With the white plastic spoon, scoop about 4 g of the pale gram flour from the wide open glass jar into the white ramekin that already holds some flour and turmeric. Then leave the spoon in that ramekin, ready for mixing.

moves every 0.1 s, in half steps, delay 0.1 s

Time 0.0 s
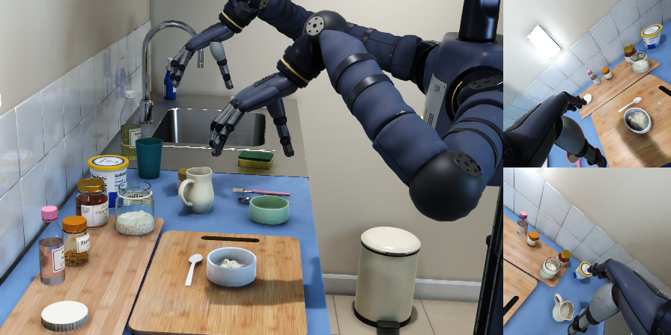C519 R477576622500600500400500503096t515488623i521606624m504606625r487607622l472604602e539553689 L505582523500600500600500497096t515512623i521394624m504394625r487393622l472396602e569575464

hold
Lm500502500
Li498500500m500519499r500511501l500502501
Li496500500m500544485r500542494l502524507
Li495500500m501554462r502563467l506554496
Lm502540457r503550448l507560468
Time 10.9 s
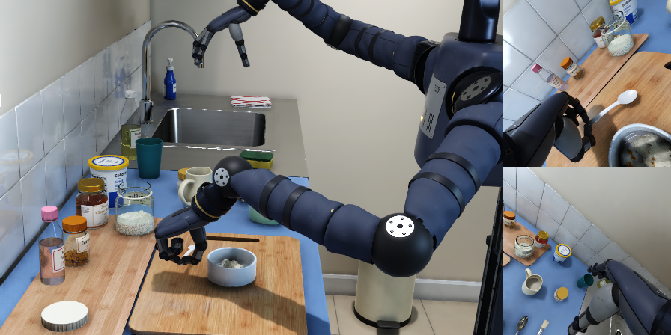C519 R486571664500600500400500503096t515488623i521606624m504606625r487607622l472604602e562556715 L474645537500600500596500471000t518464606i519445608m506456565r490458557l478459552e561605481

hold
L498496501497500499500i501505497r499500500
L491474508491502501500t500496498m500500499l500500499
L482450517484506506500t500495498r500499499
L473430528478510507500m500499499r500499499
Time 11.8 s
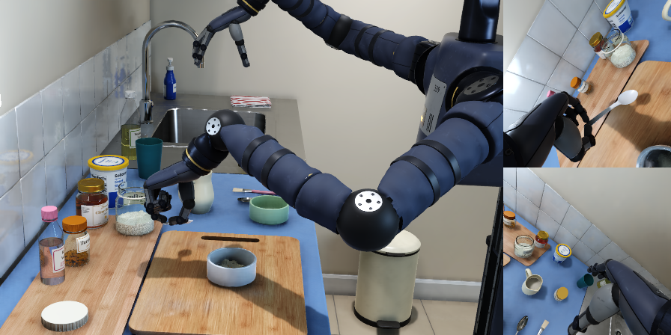C519 R486571664500600500400500503096t515488623i521606624m504606625r487607622l472604602e562556715 L464624545490596476592499460000t518464607i519445608m506455563r490457556l478459551e544595494

L454438557468516514500
L451446564470516516500
L448454569470516516500
L446458575470516516500e460456577
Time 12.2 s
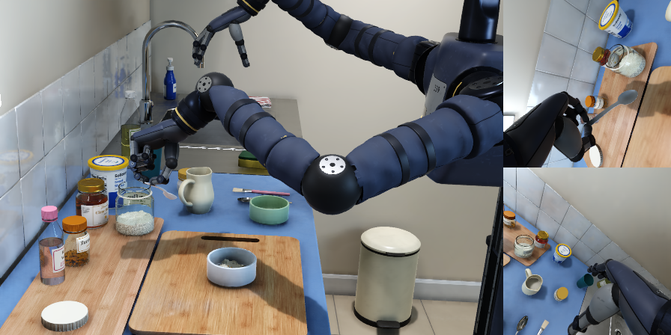C519 R486571664500600500400500503096t515488623i521606624m504606625r487607622l472604602e562556715 L453610558476586456587498450000t518464607i519445608m506455563r490457556l478459551e533587510

L446462577471518517500
L450470577472518519500
L455478573472518519500
L462486569473516521500
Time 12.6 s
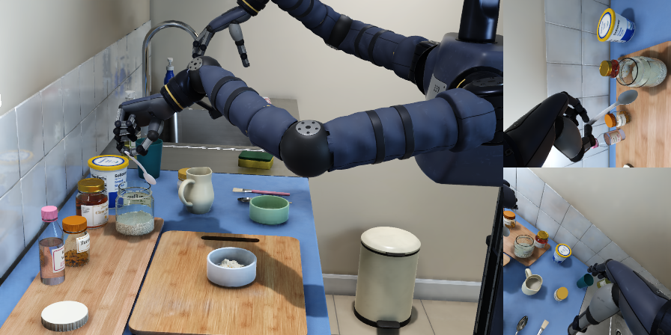C519 R486571664500600500400500503096t515488623i521606624m504606625r487607622l472604602e562556715 L441602574460570442580496440000t518464607i519445608m506455563r490457556l478459551e527579528

L469494562476516518500
L479500548481514515500
L485502532486510512500
L494502516
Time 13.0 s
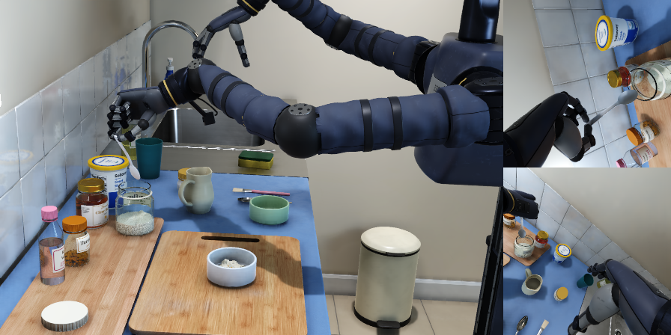C519 R486571664500600500400500503096t515488623i521606624m504606625r487607622l472604602e562556715 L434600586446554436574494433000t518464607i519445608m506455563r490457556l478459551e526578539

L498502504499502503500
hold
hold
L505522504492500506500
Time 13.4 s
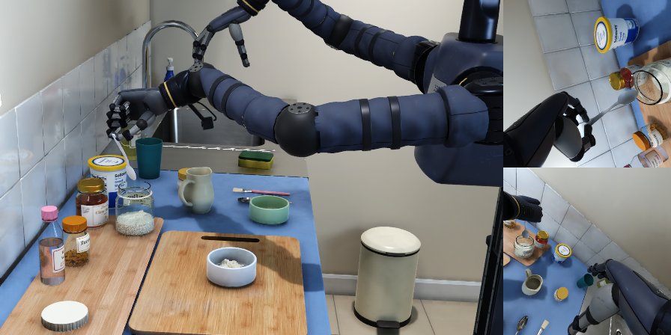C519 R486571664500600500400500503096t515488623i521606624m504606625r487607622l472604602e562556715 L433600587444552436573495432000t518464607i519445608m506455563r490457556l478459551e526578539

L508546509485500513500
L509562513481500515500
L508566512482500512500e508530519
L507564510488500508500e508528519
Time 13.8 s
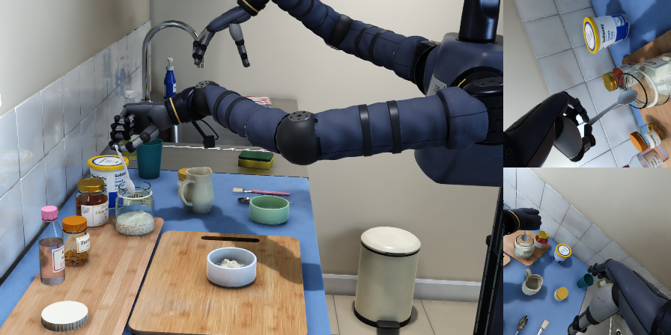C519 R486571664500600500400500503096t515488623i521606624m504606625r487607622l472604602e562556715 L435610589440539430574493433000t518465607i519445608m506455563r490457556l478459551e528585542

L503552505493500504500e507522514
L504540502
L503530501t499496498i500504498m500501501r500501501l501500501
L504526502
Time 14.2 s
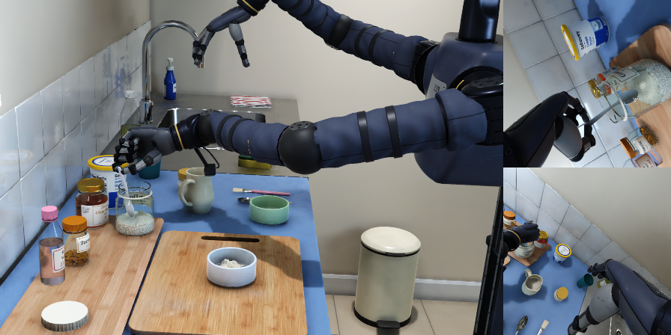C519 R486571664500600500400500503096t515488623i521606624m504606625r487607622l472604602e562556715 L436620590439534429574492433000t518465607i519445608m506455563r490457557l478459551e529589544

L502522503
L502516503503500498500
L501510502508500494500
L500506500513500491500
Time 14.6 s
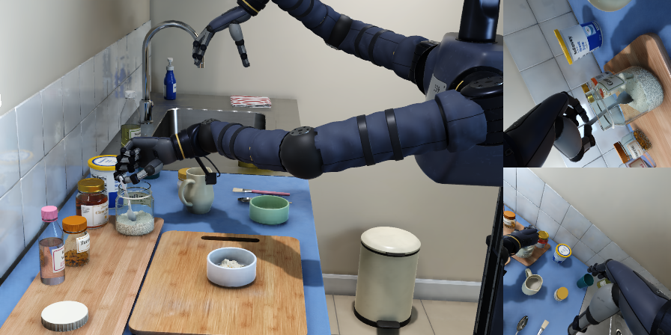C519 R486571664500600500400500503096t515488623i521606624m504606625r487607622l472604602e562556715 L436625591439536429574493433000t518465607i519445608m506456564r490458558l479459552e530591545

L501504497517500489500
L501504497517500489500
L500504500517500489500
L500504500518500488500t500495498i501505497r500499499
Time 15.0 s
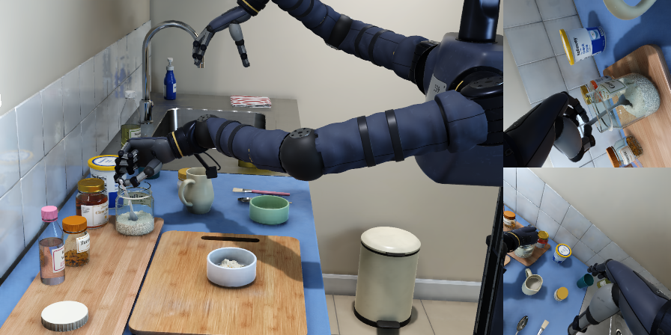C519 R486571664500600500400500503096t515488623i521606624m504606625r487607622l472604602e562556715 L436626591443549434573495432000t518465607i519445608m506456564r490458558l479459552e529591543

L499504498517500486500
L498502497517500486500m500499499l500499499
L498498497518500488500
L497494495518500488500
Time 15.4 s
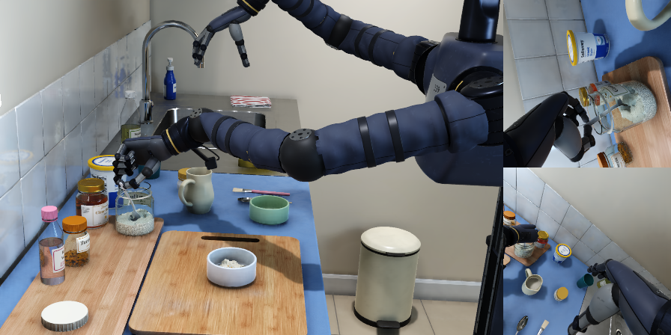C519 R486571664500600500400500503096t515488623i521606624m504606625r487607622l472604602e562556715 L436628591449564443573497432000t518465607i519445608m506455563r490457557l478458551e529590541

L496494493517500489500
L495492489517498489500
L493490486518496488500
L491490482520492487500
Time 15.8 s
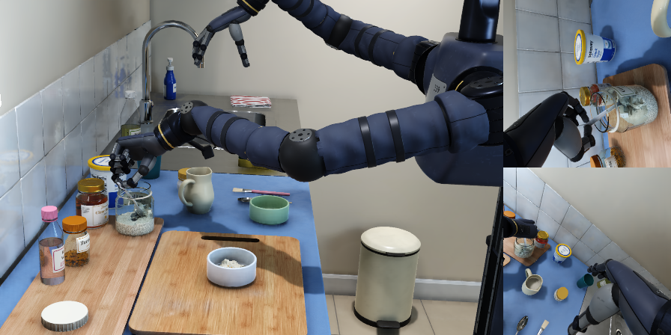C519 R486571664500600500400500503096t515488623i521606624m504606625r487607622l472604602e562556715 L435627590455574450573499432000t518465607i519445608m506455563r490457557l478458551e529589538

L492492481522488485500
L494494477525486483500
L494494473529486483500
L490494468530486484500t500496497m500501501r500501501l500501501
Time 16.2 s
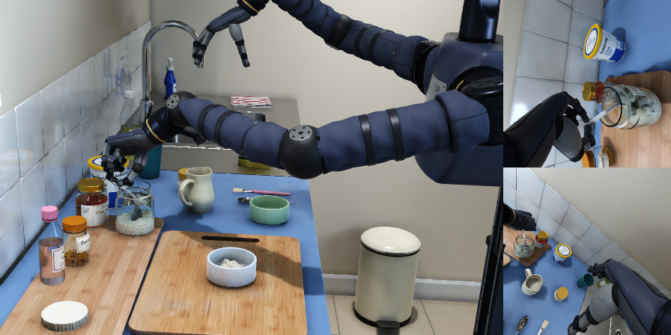C519 R486571664500600500400500503096t515488623i521606624m504606625r487607622l472604602e562556715 L434625585469587461579501439000t518465607i519445608m506455563r490457557l478458551e528587537

L490496463530486484500
L493498468529488485500
L496496476524492489500
L496482483519496492500
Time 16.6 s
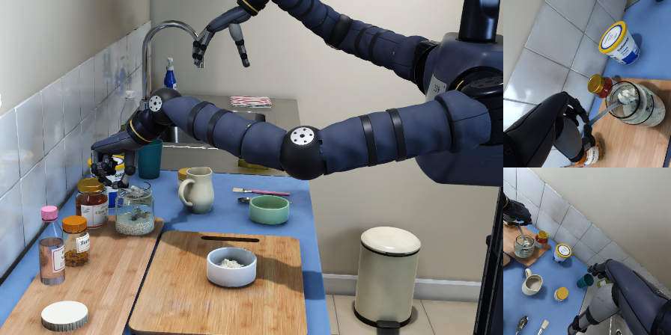C519 R486571664500600500400500503096t515488623i521606624m504606625r487607622l472604602e562556715 L433625579483596480585504447000t518465607i519445608m506456564r490458558l478459552e528587533

L496466491514498493500
L498456497
L499456498503500498500e497474495
L502474499t500495497m500499499r500499499l500499499e497482492
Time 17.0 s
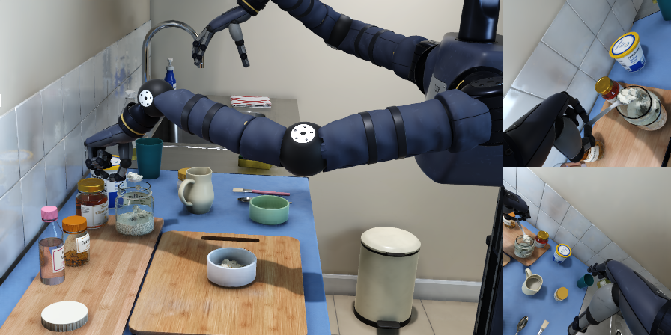C519 R486571664500600500400500503096t515488623i521606624m504606625r487607622l472604602e562556715 L432617578487598488586505449000t518465607i519445608m506456564r490458558l478459552e527583532

L501490497
hold
L500500500
hold
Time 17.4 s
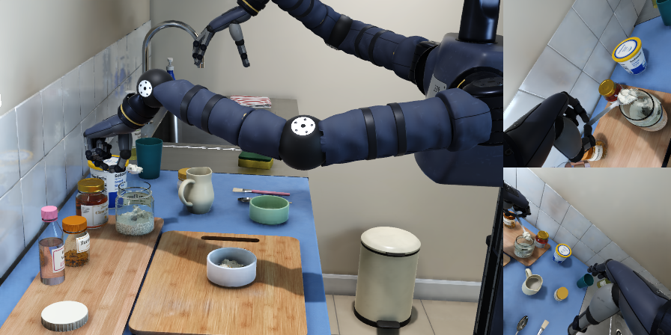C519 R486571664500600500400500503096t515488623i521606624m504606625r487607622l472604602e562557715 L432615577487599489586505449000t518465607i519445608m506455563r490457557l478458551e527582531

hold
L517492482
L533488463498502501500
L544490451498504501500
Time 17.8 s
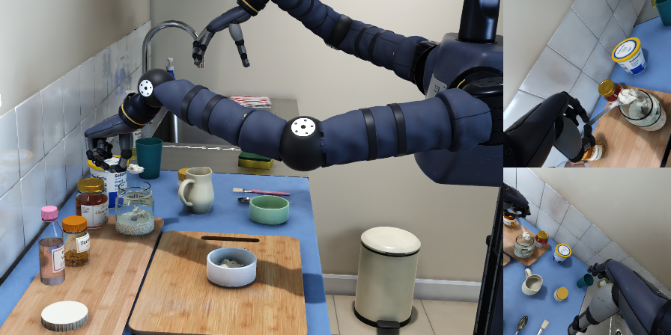C519 R485571665500600500400500503096t515488623i521606624m504606625r487607622l472604602e562557715 L434614575487598488586505449000t518465607i519445608m506455563r490457557l478458551e528584525

L551494447500504500500
L556498440500504500500
L561498437497504499500
L562500434497504499500
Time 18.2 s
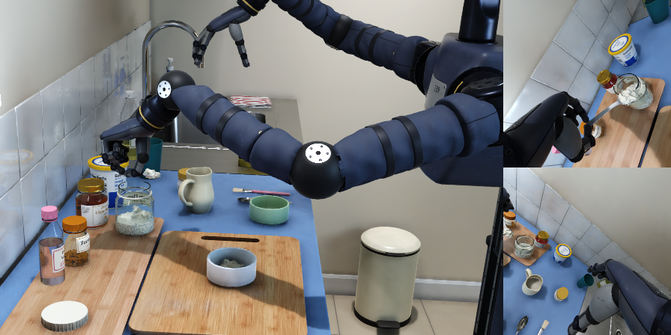C519 R486571664500600500400500503096t515488623i521606624m504606625r487607622l472604602e562557715 L446613563485598488584506446000t518465607i519445608m506455563r490457557l478458551e535590507

L564500433497504499500
L565502432497504499500
L564504433499504498500
L562512434500506500500
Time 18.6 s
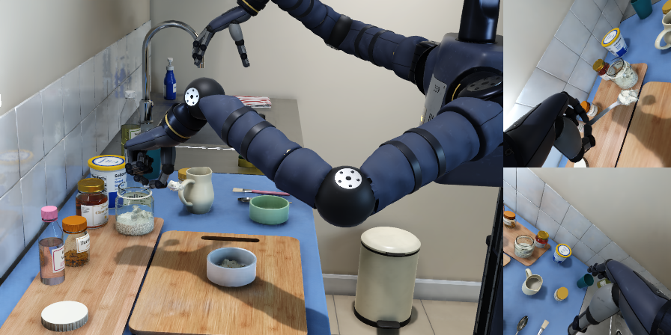C519 R486571664500600500400500503096t515488623i521606624m504606625r487607622l472604602e562557715 L460614548484598486582505444000t518465607i519445608m506455563r490457557l478458551e546593490

L561520437498506501500
L560528438497504499500
L558534439497504499500e568494440
L554538444
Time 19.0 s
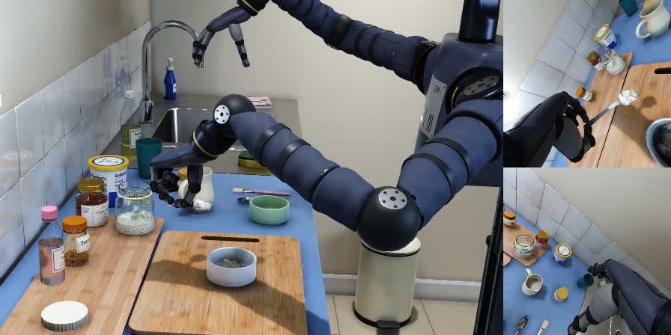C519 R486571664500600500400500503096t515488623i521606624m504606625r487607622l472604602e562556715 L473618534483597485580505441000t518465607i519445608m506455563r490457557l478458551e560594475

L548540449499502498500
L538534460499504498500
L527524472
L513514487
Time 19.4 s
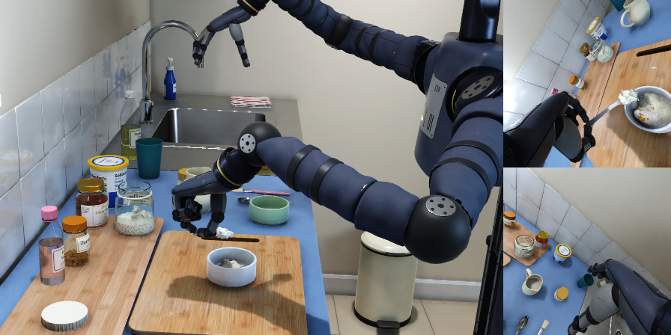C519 R486571664500600500400500503096t515488623i521606624m504606625r487607622l472604602e562556715 L482626524482597485579505439000t518465607i519445608m506455563r490457557l478458551e572592467

hold
L500500500
hold
hold
